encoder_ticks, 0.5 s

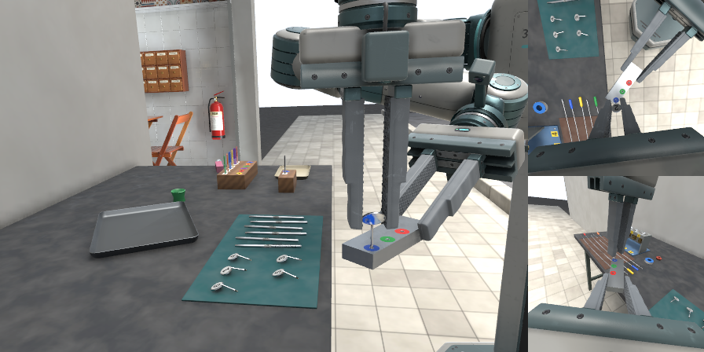R joints 88 17 -107 123 18 -99 -70, 659 -10 161, 90 1 -43, 0 -100 -1, 36. L joints 97 4 -92 53 -83 93 -86, 743 -1 194, 0 0 -100, -70 72 1, 20. Torso joints 665. Camera 1046 198 322, -63 -74 -24, -75 66 -4
3055,2236,834,3445,2255,916,1253,36,3157,2089,1000,2654,1102,3109,1068,20,665

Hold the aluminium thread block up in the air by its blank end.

3054,2234,834,3445,2253,912,1255,26,3156,2087,1001,2651,1101,3114,1010,36,665
